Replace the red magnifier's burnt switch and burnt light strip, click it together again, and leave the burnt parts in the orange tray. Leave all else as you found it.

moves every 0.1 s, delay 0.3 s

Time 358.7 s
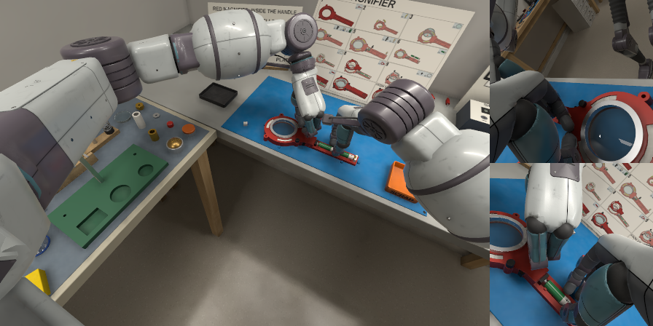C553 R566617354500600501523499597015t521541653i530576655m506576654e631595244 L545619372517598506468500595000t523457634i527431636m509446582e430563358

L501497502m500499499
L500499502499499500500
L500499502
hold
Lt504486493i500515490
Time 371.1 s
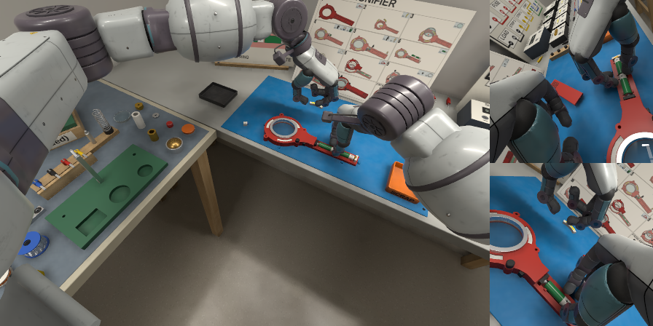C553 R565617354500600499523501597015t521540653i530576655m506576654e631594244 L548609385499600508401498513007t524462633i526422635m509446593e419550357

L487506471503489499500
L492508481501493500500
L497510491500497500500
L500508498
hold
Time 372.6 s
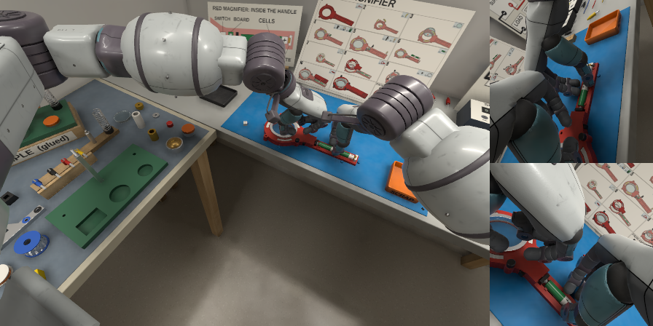C553 R565617354500600499523501597015t521541653i530576655m506576654e630595245 L538613362498598517401500485007t524462633i526422635m509446593e400550352

L501511502
Rt501504500i500498499 L501509503
L501507502
hold
hold
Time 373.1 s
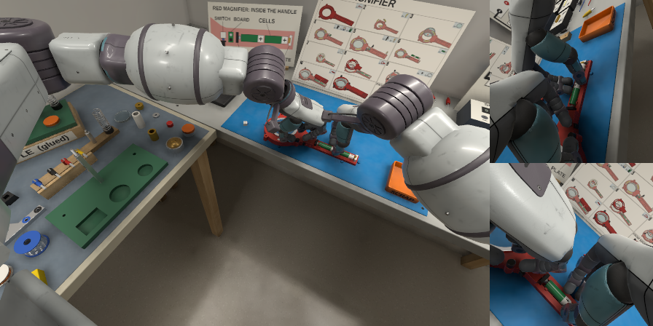C553 R565617354500600498523502597015t521541653i530576655m506576654e630595245 L538618360498598517401500485007t524462633i526422635m509446593e400553352

Rt502504500
hold
Ri500498500
hold
L502502503
L502503504
Ri500498499
Rt502503499 L501502503
hold
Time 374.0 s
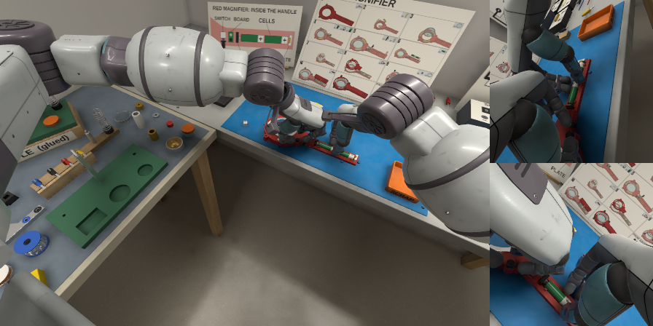C553 R565617354500600498523502597015t521541653i530576655m506576654e630595245 L538618361498598517401500485007t524462633i526422635m509446593e401553352

hold
Rt503504500 Lt500497500i500503500
Lt500495500i500505500
Ri500497500
Lt500496500i500505500
Lt500497500i500505500
Lt500497500i500505500
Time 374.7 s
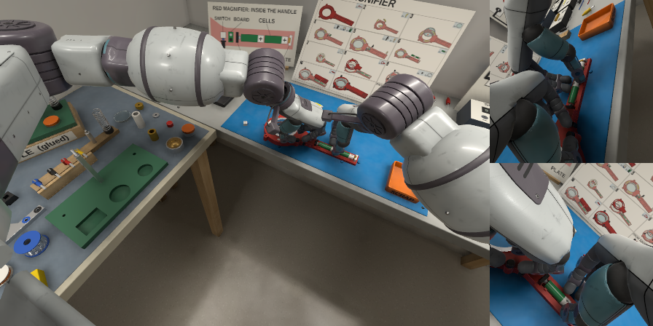C553 R565617354500600498523502597015t521540653i530576654m506576654e630595245 L538619361498598517401500485003t524459633i527425635m509446593e401553352

Lt500497500i500505500
Lt501496497i501505497m500500499
Lt501490494i502510494m500500496
Ri501498499 Lt502484490i503515489
Li503515490m500500496
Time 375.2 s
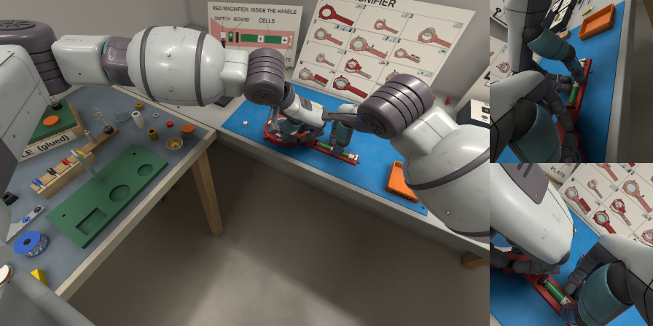C553 R565617354500600498523502597015t521540653i530575655m506576654e630595245 L538618361498598517401500485000t524456634i527430637m509446593e401553352

Lt502483491i501516490m500500496
Rt502503499i500498499 Li496514492m500500496
Lt504486493i498507498m500500496
Lt505486493i499508496m500500496
Rt503503500i499497499 Lt505485493i500510495m500500496
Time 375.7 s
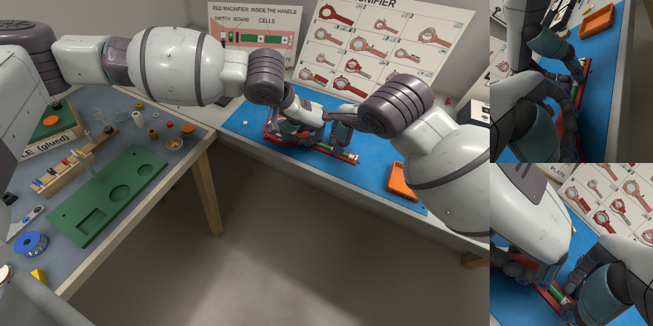C553 R566617354500600498523502597015t521540653i531576655m506576654e631595245 L538619361498598517401500485000t522452632i532439631m509446587e400553351

L502500506t506483492i502512493m500500496
L502499506m500499497
L503498505t506482492i502512493m500499498
L503497505t505482491
L503496505i502513492m500499499
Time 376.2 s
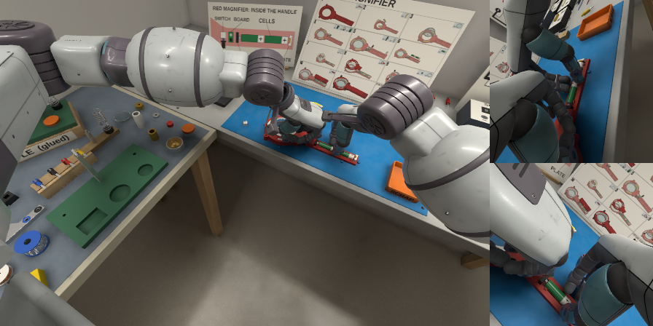C553 R566617354500600498523502597015t521540653i530576655m506576654e630595245 L538618360498598517401500485000t521452633i529439633m509446580e400553352

Ri500496499 L502498504t504494498i501501499
L501500502i500501499m500500503
L501500502m500501505
Rt502503500 Lt504489495i501507496m500501505
Ri500497499 Lt504487493i502509494m500500502
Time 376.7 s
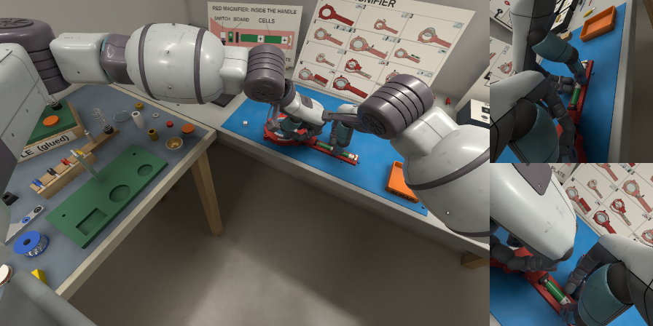C553 R565617354500600498523502597015t522540653i530576654m506576654e630595245 L538617361498598517401500485000t521450633i528438635m509444579e400553352

R501502502500500500500 Lt504489494i502508495
Lt504491495i502507496m500500499
Rt501503500 Lt504490494i502507495
Rt501505500
Ri500499500 Lt503491494
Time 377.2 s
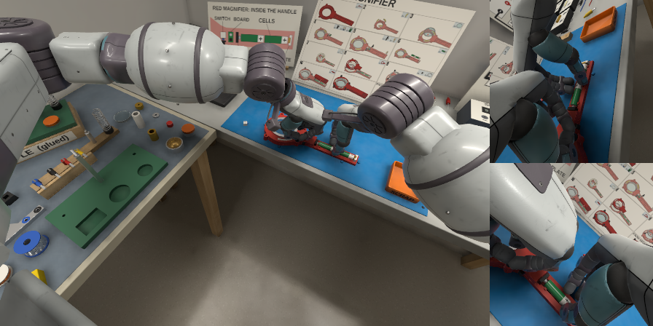C553 R565617354499600497523503597016t522539654i530575654m506576654e630594245 L538616361498598517401500485000t522449633i529437634m509445583e400552351

Lm500500497
Rt500505499i500501501 L500500501
R501505501i500502501 L500495504t502498497i498501498m500500501
R501507501t500505498 L499490507t501510500i496488501m500500507
R501510501i500503500 L498490510t501517502i496481502
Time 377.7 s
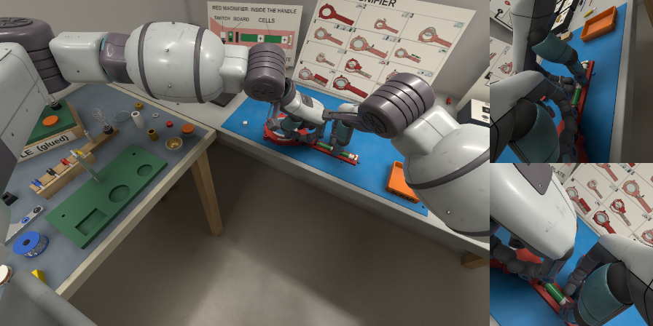C553 R565617354500600498523502597014t522540654i530573654m506576654e630595245 L538616361498598517401500485000t522449632i532438633m509445581e400552351

R501511501t500505498 L499493511i497483503m500500508
R501511501i500504501 L500498508t500509501m499500507
R501511502t500505498 Lt500502500i499498501
Lt500499500i499501500
Ri501504502 Li499502500
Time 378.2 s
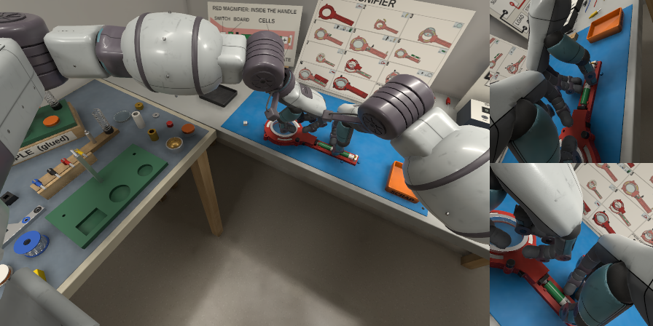C553 R565617354499600499523502597015t522540654i530574654m506576654e630595245 L538612364498598517401500485009t523463633i528421635m509445588e400550352

Ri501505502 Lt500498500
Rt500507499i501506502 Lt501499500
R500512501 L501502500t501499500i500501500
R500513501t499507499i500507502 L502502498t501499500
R501515501i500507502 L502504496
R501516501t499507498i500508502 L502506495t500499500i499501500
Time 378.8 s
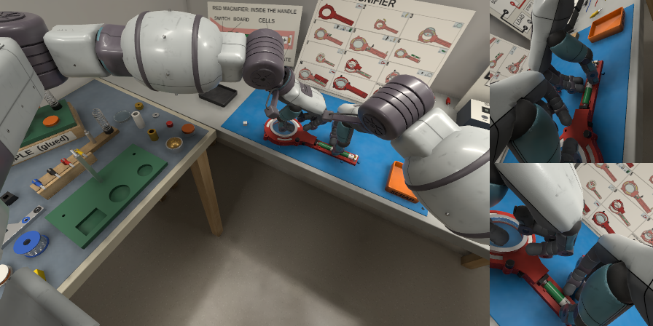C553 R566617355499600499523501597015t522539653i530573654m506576654e630595245 L537612365498598517401500485010t523463633i527420636m508445593e400550352

L502509495
R501517502 L502510498
Rt499507499i501508503 L502511500
L501512502
Ri501509503 L501511503
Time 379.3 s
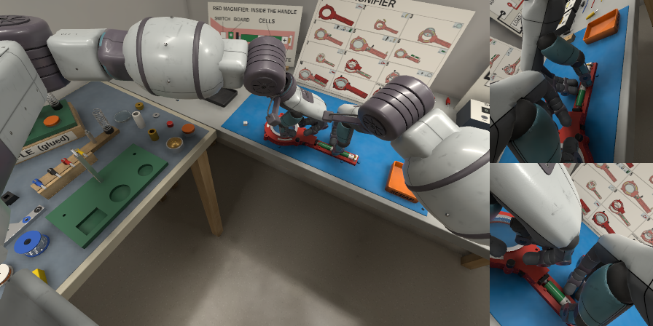C553 R566617355499600499523501597015t522540653i529574654m506576654e630595245 L538615362498598518401500485008t524462633i526421636m508445593e400552352

L501509503
R501517502i501510503
hold
Ri501511503
Rt499507498
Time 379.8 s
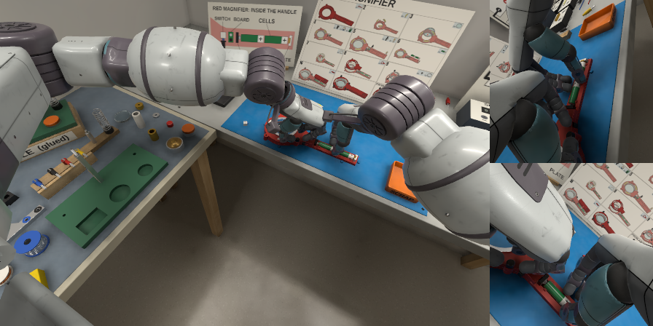C553 R566617355499600499523501597014t522540653i530574654m506576654e630595245 L538619361498598517401500485008t524462633i526421636m508445593e401554352

Ri502512503 Lt500501500
Lt500497500i500504500
Ri502513503 Lt501496500i501505500
Li501506500
Rt498507498 Lt500496500i501506500
Ri501514503 Li501505500
Lt500497500i501506500
Lt500497500i500503500
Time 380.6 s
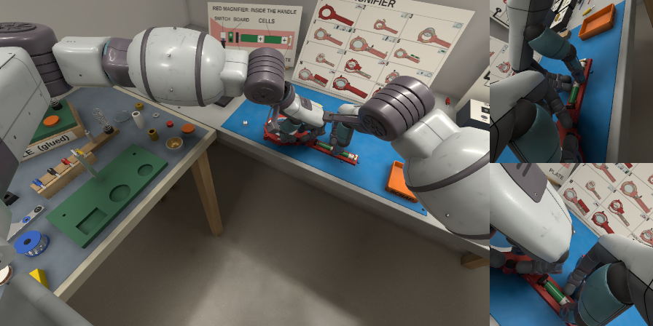C553 R566617355499600500523500597014t522540653i530574654m506576654e630596244 L538618361498598517401500485003t524459633i527426636m508445593e401554352

Ri501515503 L501503503t500496500i500500499
Lt500496498i500505497m500500499
Rt497506498 Lt501491494i502511493m501501496
Ri501515503 Lt502485491i503517490
Lt503484491m500500496
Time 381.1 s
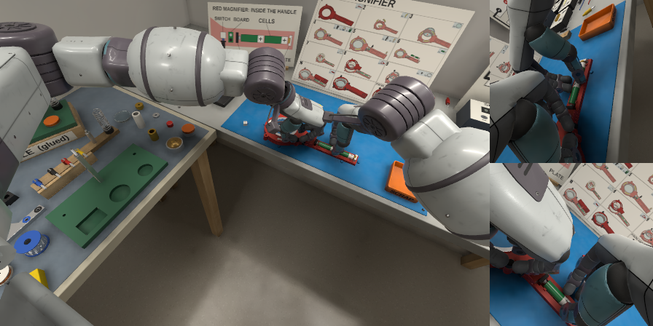C553 R566617355499600500523500597014t522541653i530574654m506576654e630596244 L538618361498598517401500485000t524456634i527430636m508445593e401554352

Ri501516503 Lt502483490i503517490m500500496
Lm500500496
Lm500500496
Lm500500496
Ri501516504
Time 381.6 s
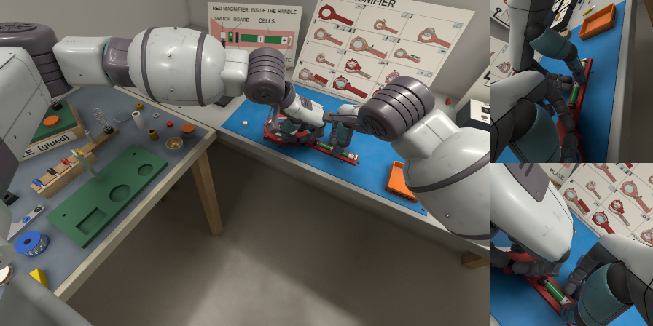C553 R565617355499600500523501597014t522541653i530575654m506576654e630596244 L538618361498598517401500485000t524457634i529431636m509446587e401554352

Rt497505499 Lt503482490m500500496
L500502503
Ri501517504 L500500503
L500499503m500499498
L501498503
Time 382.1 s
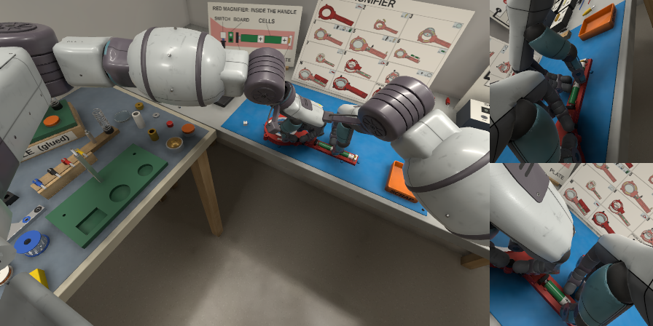C553 R565617355499600500523500597014t522541653i530575654m506576654e630596244 L538618361498598517401500485000t524457634i528431636m509446581e401554352

Ri502518504 L501497503
L501496503
Ri502519504 L501496503
Le500494501
L500500503
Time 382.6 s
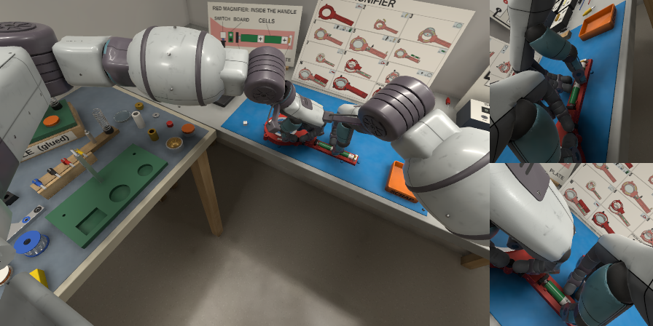C553 R565617355499600500523500597014t521541653i530574654m506576654e630596244 L538618361498598517401500485000t524456634i528431636m509445579e401554352

hold
hold
hold
Ri501519503
L502504503
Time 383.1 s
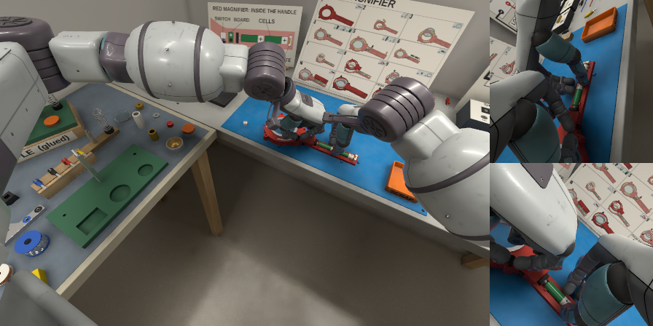C553 R565617355499600500523500597015t521540653i530575655m506576654e630596244 L538616361498598518401500485000t524456634i528431636m509445579e400552352

Rt498505499
L501504503
Rt498504499i501518503
hold
hold
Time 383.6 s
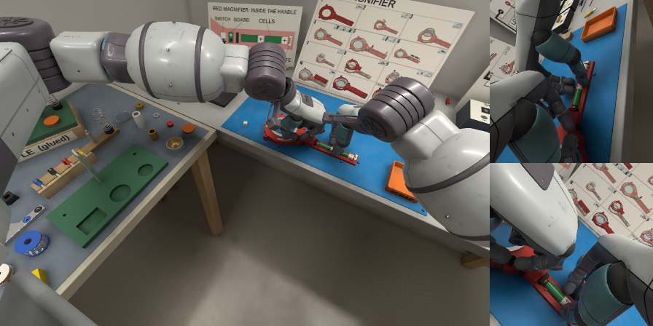C553 R565617355499600500523500597015t521541653i530576655m506576654e630596244 L538616362498598517401500485000t524456634i528431636m509445579e401552352

Lt503484490i503515491m500499499
Lt502487493i502512494
Rt498503499 Lt502490494i502510495
Ri501517504 Lt502491495i502508496
Rt499503499 Lt501493496i501507497
Li501506497
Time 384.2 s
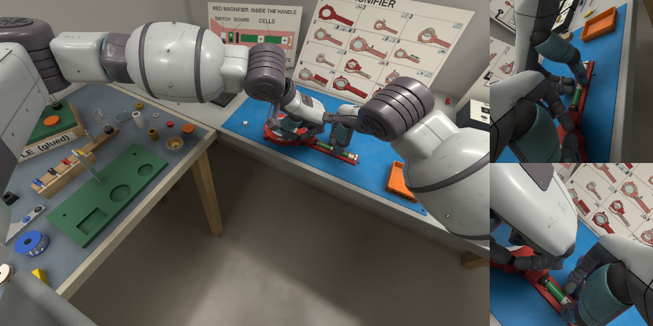C553 R565617355499600500523500597015t521541653i530576654m506576654e630596244 L538616361498598517401500485000t524457634i527431636m509444578e401552352

L501502503t501494497i501505498
L501500503t501495497i501505498
L501497503m500500501
L501495503i500504498m500501502
L502491506499501501500
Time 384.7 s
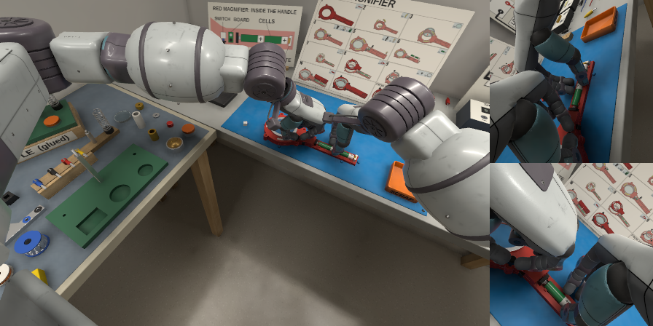C553 R565617355499600501523500597015t521540653i530575655m506576654e630596244 L538616362498598517401500485000t524457634i528431636m509444578e401552352

Ri500518503 L504488512498503501500t500496498m500501502
L510489524497507501500
L514494536496511502500m500500502
Ri501518503 L519498548494515502500
L524500554493518501500
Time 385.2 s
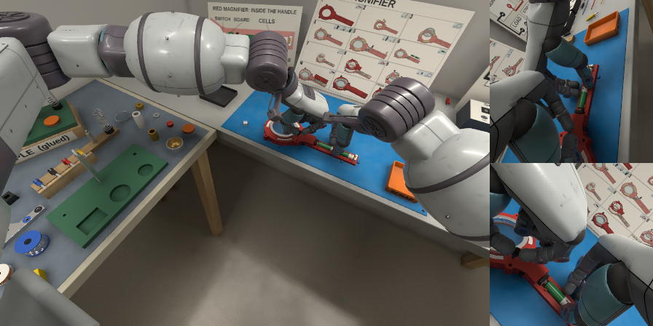C553 R565617355499600501523500597015t521540653i530575655m506576654e630596244 L539611363497599517401500487000t524456633i527430637m509445580e401550353

Rt500503500 L531502555493519500500m500500501e549505513
L538503549494519500500e561507513
L549502530497517500500e566507510
Rt501503500i500499500 L558503508500513499500e563507506
Ri500486498 L560503488502507499500e553502503
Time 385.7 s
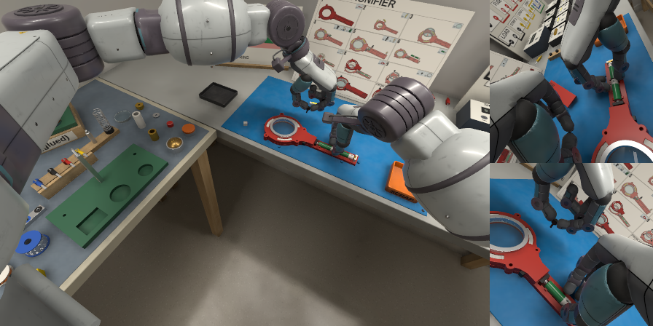C553 R565617355499600500523500597015t521541653i530576654m506576654e631596244 L550609386499600507401498516000t524457633i527430637m509445582e419550358

Ri499485497 L556503474503503499500e542499501
Ri500490498 L553501467504501499500e535498499
Rt502503500 L551502465504500499500e534497498
L551503465504500498500e535497497
L552503465504500498500e537497496
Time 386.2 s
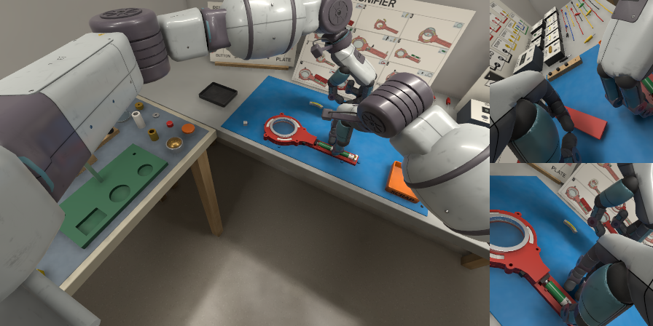C553 R565617355499600497523503597017t521540653i530580656m506576654e630595246 L578609387502600504407500536000t524457633i527430637m509445582e449552361

L550503465504500498500e537498494
Rt502503499 L548503466504500498500e538497493
L543503471503500498500e535496492
L537506475502500499500e531500491
L530507481502500499500e525501492
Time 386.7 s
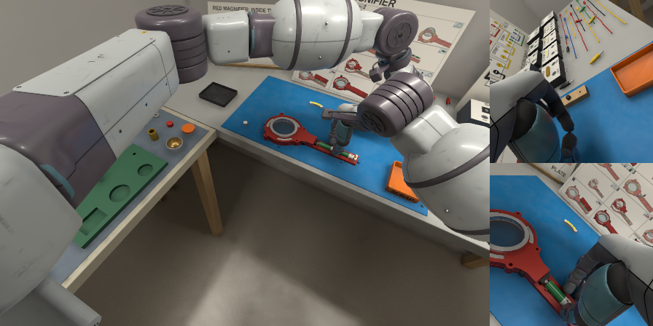C553 R565617355499600497523503597015t521541653i530576655m506576654e630595246 L606609368504599511407500536000t524457633i527430637m509445582e470551359

Rt502503500 L523511485502500499500e519501494
Ri499499499 L514513492e511504496
L507513498
L502509502
Ri500499500
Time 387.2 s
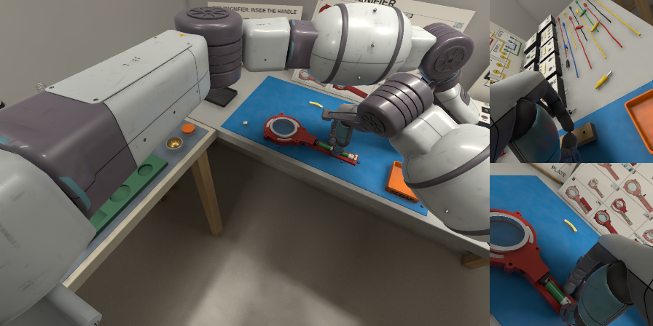C553 R565617355499600497523503597015t521540653i530576655m506576654e630595246 L624611354505599516407499536000t524457633i527430637m509445582e486550355

hold
L501503502
Rt503503501
L501504500
L501505498
L501506498
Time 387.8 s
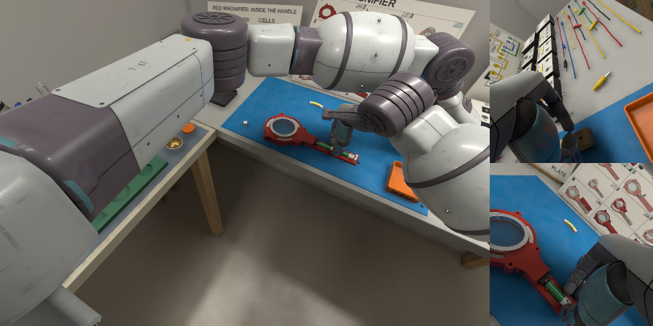C553 R565617355499600497523503597015t521540653i529576654m506576654e630595246 L626614353506598516407500536000t524457633i527430637m509445582e488551354

L502506500
Ri501499500 L503507502
L502508503
L501508503
L500508503
